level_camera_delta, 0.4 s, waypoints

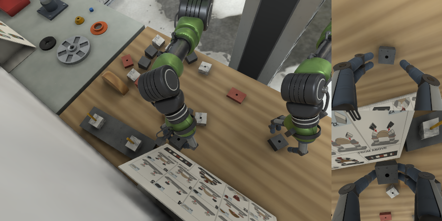R -36 608 171, -11 99 -12, -76 0 66, 38, tips 0 -27 144, 12 28 146, -12 28 146. L 306 678 182, 0 100 0, 41 0 -91, 58, tips 0 38 145, 12 -37 146, -12 -37 146. Base. Camera 739, -12 91 41, 99 13 0

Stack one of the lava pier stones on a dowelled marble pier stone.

R387459544497555498485t500520494i500483496m500482495 L500500500500500500501t500500500i500500500m500500500 B500500500
